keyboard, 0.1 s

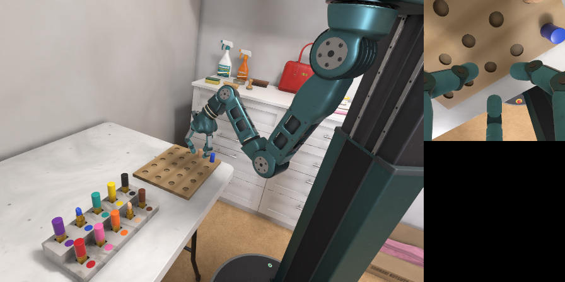R 14 448 774, 0 100 0, 100 0 -2, 40, tips 0 -29 152, 25 14 152, -25 14 152. Base. Camera 551, 6 46 89, 99 -12 0

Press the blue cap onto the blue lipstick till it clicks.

> d12 f4 w17 e1
